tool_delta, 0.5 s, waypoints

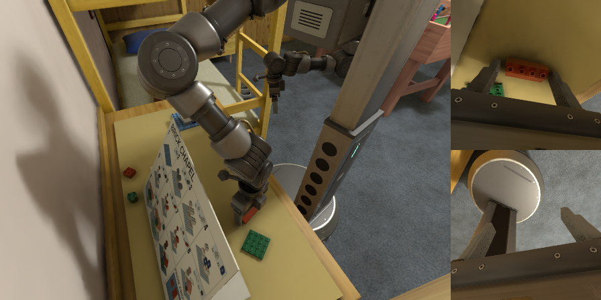R 234 644 930, 18 98 0, 14 -3 99, 110. L 62 638 352, 0 100 0, 67 0 75, 81. Base. Camera 665, -1 72 69, 100 1 0

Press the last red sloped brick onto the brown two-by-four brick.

R500500500 L500500500500500501460 B500500500
